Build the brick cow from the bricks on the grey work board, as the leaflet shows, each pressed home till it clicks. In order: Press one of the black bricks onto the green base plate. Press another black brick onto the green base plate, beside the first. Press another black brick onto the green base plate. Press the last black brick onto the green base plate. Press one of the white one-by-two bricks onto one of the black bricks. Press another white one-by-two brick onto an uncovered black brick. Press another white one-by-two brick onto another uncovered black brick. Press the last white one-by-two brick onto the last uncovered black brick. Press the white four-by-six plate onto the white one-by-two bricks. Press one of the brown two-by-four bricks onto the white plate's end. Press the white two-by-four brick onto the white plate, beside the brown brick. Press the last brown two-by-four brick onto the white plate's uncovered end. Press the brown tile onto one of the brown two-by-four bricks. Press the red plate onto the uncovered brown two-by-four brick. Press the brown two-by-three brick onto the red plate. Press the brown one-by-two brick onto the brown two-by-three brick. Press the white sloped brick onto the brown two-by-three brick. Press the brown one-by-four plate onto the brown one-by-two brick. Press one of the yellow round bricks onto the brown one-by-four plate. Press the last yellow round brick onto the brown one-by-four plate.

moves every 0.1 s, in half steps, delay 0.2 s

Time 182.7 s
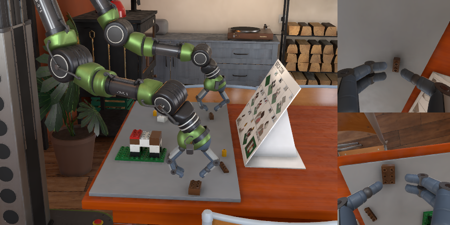C519 R516639515496600501401496514042t500470630i512529631m488529631e427568561 L544641663488599499599512508025t500522630i512479631m488479631e451563681

hold
R500498500
hold
R498506501 L498498501
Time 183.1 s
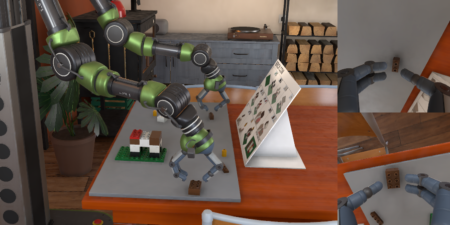C519 R517640513496600501402496519042t500470630i512529631m488529631e429567560 L544641663488599498599512509025t500522630i512479631m488479631e451563681

R497520499
R497530499500502500500
R498534501
R498530501
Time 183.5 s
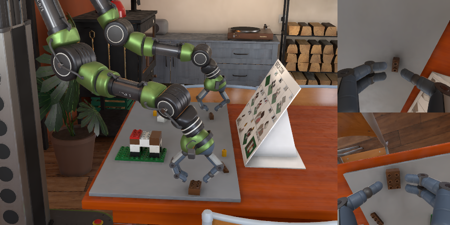C519 R517641513496600501402496519042t500470630i512529631m488529631e429567560 L544641663488599498599512509025t500522630i512479631m488479631e451563681

R498520501
R498510501
hold
hold
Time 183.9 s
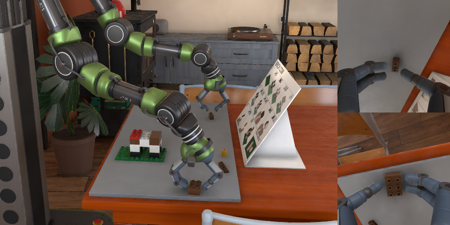C519 R517647513496600501402496519042t500470630i512529631m488529631e431566559 L545641663488599498599512509025t500522630i512479631m488479631e451563681

hold
Rt500505500i500496500m500496500
R498500501i500495500m500495500
Rt500506500i500495500m500495500
Rt500506500i500495500m500495500
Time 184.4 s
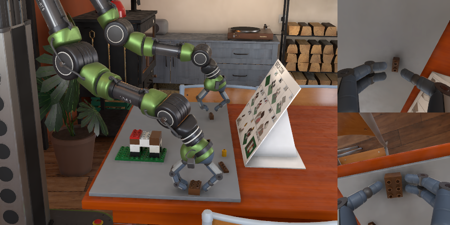C519 R517647513496600501402496519041t500471630i512529631m488529631e431566559 L544641663488599498599512509025t500522630i512479631m488479631e451563681

Rt500506500i500495500m500495500
R497496504498498501500t500503500i500495500m500495500
R496480506498494501500t500504497i500497498m500497498
R489462514500486500500t500512492i500491495m500492495
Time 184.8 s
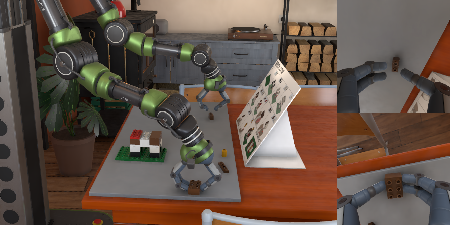C519 R517647513496600501402496519028t500477630i512523631m488523631e431566559 L544641663488599498599512509025t500522630i512479631m488479631e451563681

R469448542500466500500t500520487i500486493m500487493
R445444575500442500500t500520487i500485493m500485493
R426446605500422500500
R415446619500412500500t500518489i500484493
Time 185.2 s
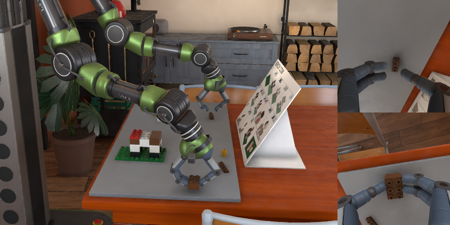C519 R516643514496600500401496513026t500479628i512522630m488522630e428567560 L545641663488599499599512509025t500522630i512479631m488479631e451563681

R412448625503408501500
R410448626503406501500t500518490
R412448625503404501500
R410450626503404501500
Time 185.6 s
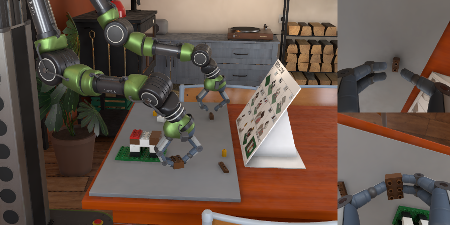C519 R504635531497600498405496470025t500480627i512522630m488522630e414573570 L544641663488599498599512509025t500522630i512479631m488479631e451563681

R410458626503404501500
R408466627502406504500
R408478627502406504500
R412488621502412504500
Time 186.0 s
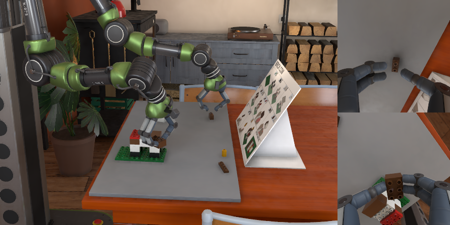C519 R491627551498600496432496427025t500480628i512522630m488522630e402575577 L545641663488599498599512509025t500522630i512479631m488479631e451563681

R426498600503426501500
R445504574503446501500
R466504543503468501500
hold
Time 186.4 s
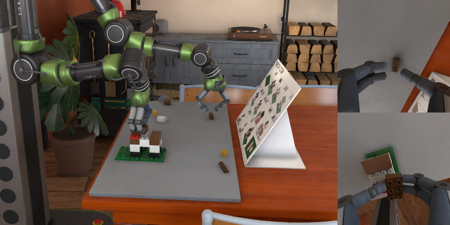C519 R477625569499600495474495404025t500480628i512522630m488522630e391576582 L544641664488599498599512509025t500522630i512479631m488479631e451563681

R493500508501494502500
hold
hold
hold
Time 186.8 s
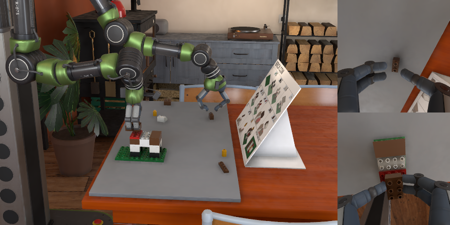C519 R473625575500600496488496401025t500480628i512522630m488522630e388575582 L544641663488599498599512509025t500522630i512479631m488479631e451563681

Rt500517491i500484492m500484493
L498498501
R499500498
hold
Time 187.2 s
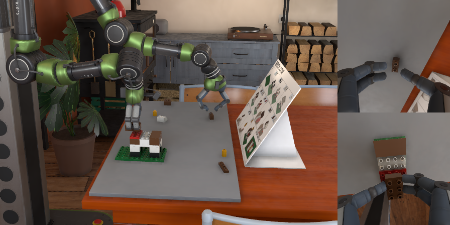C519 R473625575499600496488496401025t500480628i512522630m488522630e388575582 L544641663488599498599512509025t500522630i512479631m488479631e451563681

hold
hold
R500504500496500500500
R501508502492500502500
R501512502
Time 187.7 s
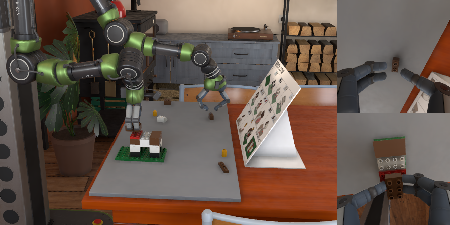C519 R473625575499600496488496401025t500480628i512522630m488522630e388575582 L545641664488599498599512509025t500522630i512479631m488479631e451563681

R501512502
R498512501497500499500
R498512501
R496516500
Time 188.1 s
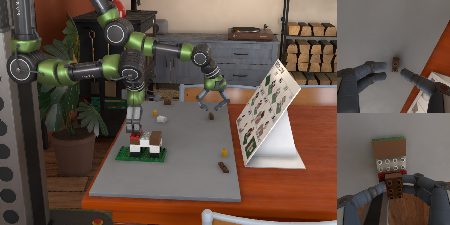C519 R473627575498600492488492401025t500480628i512522630m488522630e388575582 L545641664488599498599512509025t500522630i512479631m488479631e451563681

R496520500
R494524501
R494526501
Rt500518490i500485494m500485494
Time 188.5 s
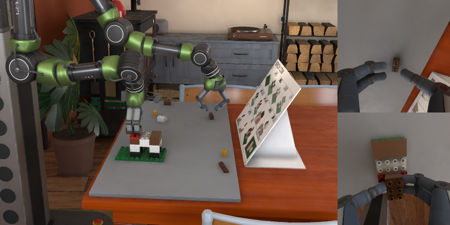C519 R473628575499600492488492401025t500480627i512522629m488522629e388575582 L544641664489599498599512508025t500522630i512479631m488479631e451563681

hold
R493524499
hold
hold
R496500500
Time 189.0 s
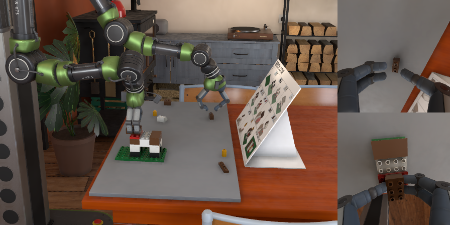C519 R473629575500600492488492401024t500482626i512523628m488523628e388575582 L544641664489599498599512509025t500522630i512479631m488479631e451563681

R498482501500500500500
R498478501
hold
hold
hold
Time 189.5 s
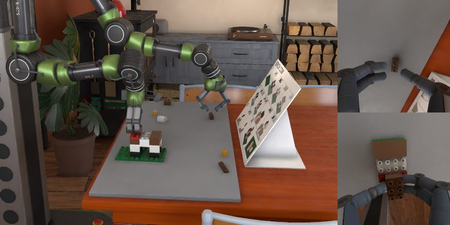C519 R474627575499600491488491401025t500481627i512523630m488523630e388576582 L545641663488599498599512509025t500522630i512479631m488479631e451563681

hold
hold
R498502501498500501500
R496506502496502502500
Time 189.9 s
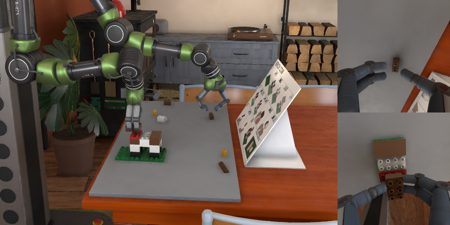C519 R473626575500600491488491401025t500481627i512523630m488523630e388575582 L544641664489599498599512508025t500522630i512479631m488479631e451563681

R495508503
R495508503496500502500
R496510502
R498512501
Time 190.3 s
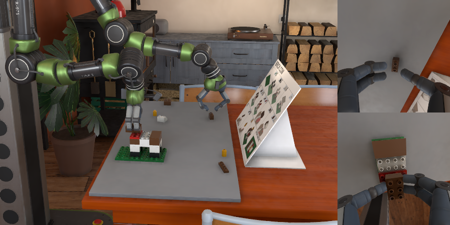C519 R473627575499599490487490401025t500481627i512523630m488523630e387575582 L545641664488599498599512509025t500522630i512479631m488479631e451563681

R498516501
R496518502
R496522500
R496524500
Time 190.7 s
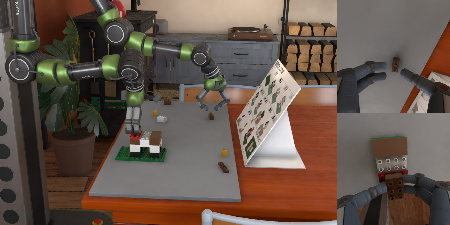C519 R473628575498599489488489401025t500481627i512523630m488523630e387575582 L544641664489599498599512508025t500522630i512479631m488479631e451563681

R496524500
hold
hold
hold
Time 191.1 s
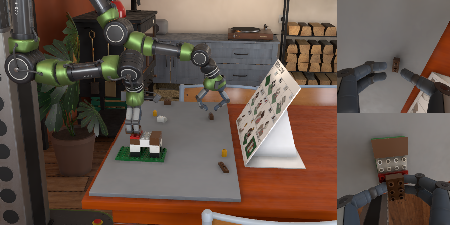C519 R473629575499599489488489401024t500482625i512524629m488524629e387575582 L544641664489599498599512508025t500522630i512479631m488479631e451563681

R497500499
R498482501500500500500
R498474501
R498476501
hold
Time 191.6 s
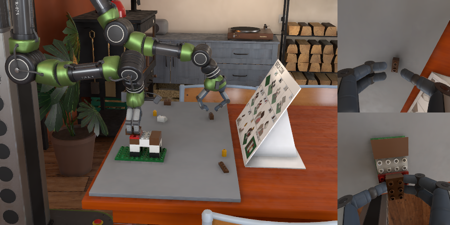C519 R473629575498599489488489401025t500481626i512524630m488523630e387576582 L545641664488599498599512509025t500522630i512479631m488479631e451563681

hold
hold
hold
hold
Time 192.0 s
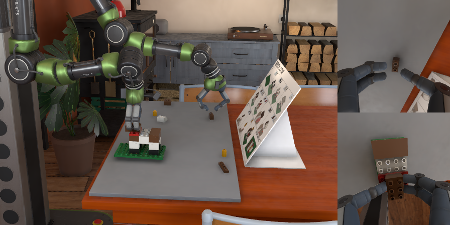C519 R473626575499599489488489401025t500481627i512523630m488523630e387575582 L544641664489599498599512508025t500522630i512479631m488479631e451563681

hold
R498502501499500498500
R498508501498500496500
R498512501497500495500
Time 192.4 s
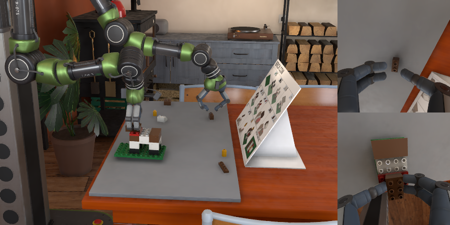C519 R473626575499599489488489401025t500481627i512523630m488523630e387575582 L545641664488599498599512509025t500522630i512479631m488479631e451563681

R498514501
R498510501
R498508501
hold
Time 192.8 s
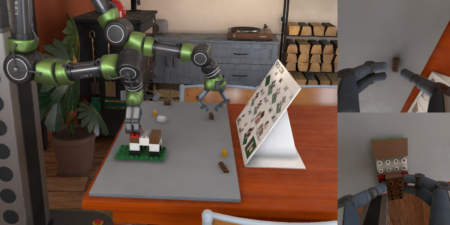C519 R473628575501599488488488401025t500481627i512523630m488523630e386575582 L545641664488599498599512509025t500522630i512479631m488479631e451563681

R498502501
hold
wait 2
Rt500513493i500487495m500488496 L499512498500502500500
Rt500505498i500495499m500495499 L499524498
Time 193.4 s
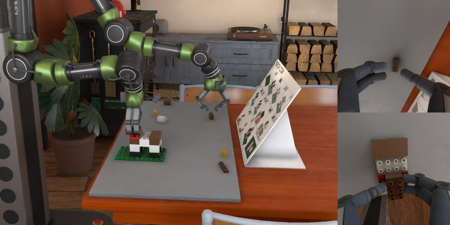C519 R473629575501599488488488401025t500481627i512523630m488523630e386575582 L545641664488599498599512509025t500522630i512479631m488479631e451563681

Rt500499500i500501500m500501500 L499534498
Rt500498500i500502500m500502500 L500532500
Rt500497500i500503500m500503500 L500524500
Rt500496500i500503500m500503500 L498516501
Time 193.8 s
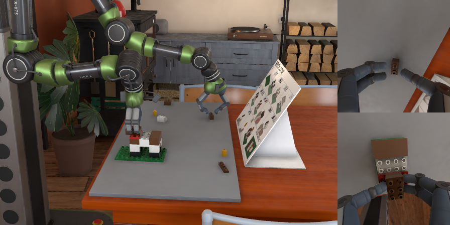C519 R473629575501599488488488401028t500480627i512525631m488525630e386575582 L545644663488599499599512508025t500522630i512479631m488479631e452562680

Ri500503500m500503500
Rt500497500i500501500m500501500
hold
Rt500498500
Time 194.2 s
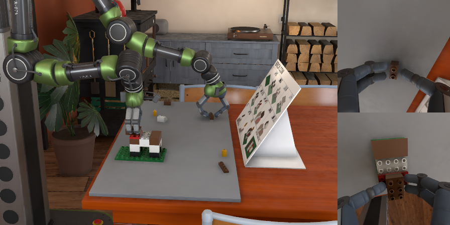C519 R473629575501599488488488401034t500477627i512528631m488528630e386575582 L545647663488599499599512508025t500522630i512479631m488479631e454562680

hold
hold
Rt500499501
hold
L497498499
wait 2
R498482501t500496502 Lt500495500i500505500m500505500
R497464495500504500500t500494503 L498500501
R496446469502520499500 Lt500495500i500505500m500505500
R493444435504540500500t500498501 Lt500495500i500505500m500505500
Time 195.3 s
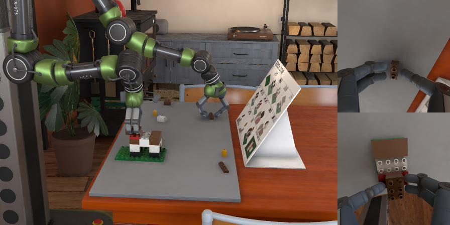C519 R473629575501599488488488401036t500474627i512528631m488528630e386575582 L545647663488599499599512508024t500521630i512480631m488480631e453562680

R488462397509560500500i500501500 Lt500495500i500505500m500505500
R484486372511574499500m500501500 L497494499t500499500i500505500m500505500
R481504356510580497500 L495480494500502500500t500496497i500503498m500503498
R480512350509584496500 L485464483t500488492i500508495m500508495
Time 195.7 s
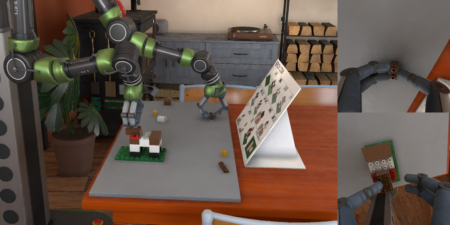C519 R473621568500600490472490405041t500470629i512528631m488528630e386575583 L545647663488599499599512508013t500515630i512485631m488485631e454562680

R478514350507582497500 L461454452500504500500t500481486i500512492m500512492
R480514358506578495500 L432452420502506499500t500481486i500514492m500514492
R483512384505564496500 L409454391500508500500
R485510414503548496500 L398456376500508500500i500515492m500515492
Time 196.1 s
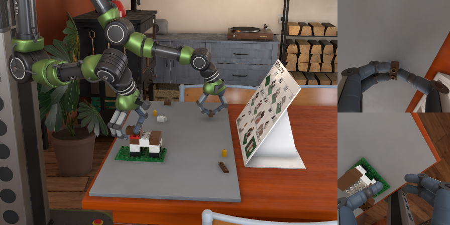C519 R470622545498600497433497426042t500470629i512529631m488529630e390576584 L543643661488599499599512507010t500514629i512487630m488487630e450563680

R491506449 L392458370500508500500t500483489
L391460368500508500500
L391462368500508500500
L392462370498510501500
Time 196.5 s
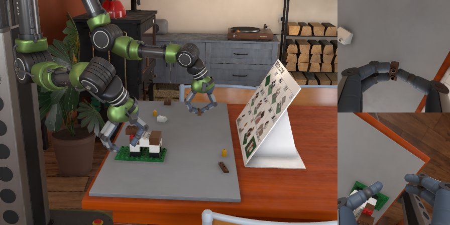C519 R468624529500600501414500449042t500470629i512529631m488529630e393576582 L528636642489599500599511503009t500513628i512487630m488487630e438569676

L391462368499510503500
L391460368499508503500
L391460368499508503500
L391460368498508501500
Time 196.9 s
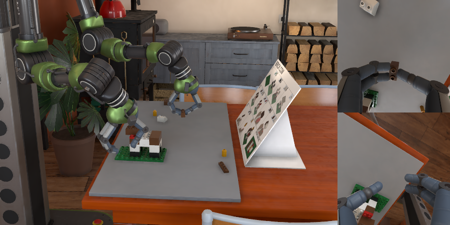C519 R468624528500600500413500450042t500470629i512529631m488529630e394576582 L512630621489599500599511498009t500513628i512487630m488487630e430571672

L391460368498510501500
L391460368498510501500
L393466372500508500500
L399474378500508500500
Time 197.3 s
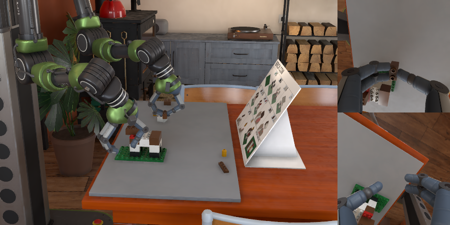C519 R468624528500600500413500450042t500470629i512529631m488529630e394576582 L495624600489599501599511493009t500513628i512487630m488487630e426570666

L416486401
L437494426498504501500
L464500458
L482500482498502501500
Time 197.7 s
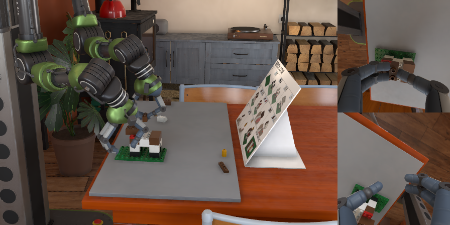C519 R468624528500600500413500450042t500470629i512529631m488529630e394576582 L479620580490599502599511489009t500513628i512487630m488487630e424567657

hold
hold
L498498501
hold
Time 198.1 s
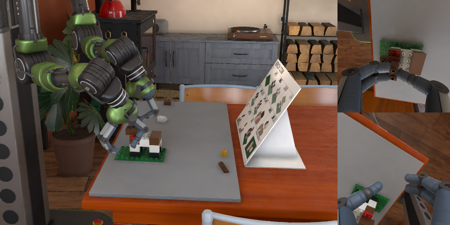C519 R468624528500600500413500450042t500470629i512529631m488529630e394576582 L475620575489599501599511487009t500513628i512487630m488487630e424566654

L500500500499500503500
L502506499501500506500
L504510498t500484490i500515491m500515491
L502514499500500504500
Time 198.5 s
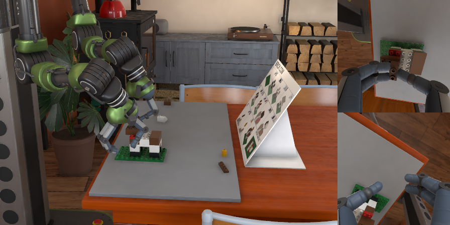C519 R468624528500600500413500450042t500470629i512529631m488529630e394576582 L474620575488599501598512487009t500513628i512487630m488487630e424566653

L500514500
L499514503
L497514504
L497516504
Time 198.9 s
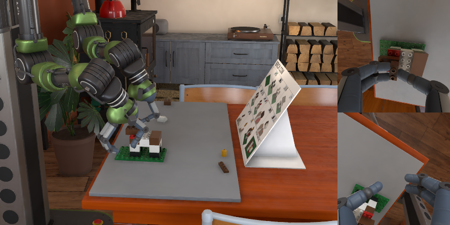C519 R468624528500600500413500450042t500470629i512529631m488529630e394576582 L475623574486599501598514487009t500513628i512487630m488487630e425565652

L496518506
L496522506
L496522506
Lt500483488i500514493m500514493
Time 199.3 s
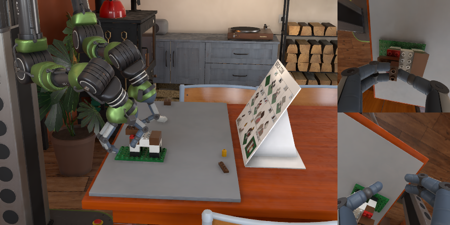C519 R468624528500600500413500450042t500470629i512529631m488529630e394576582 L475623574486599501598514487009t500513627i512487629m488487629e425565652

hold
L495520507
hold
hold
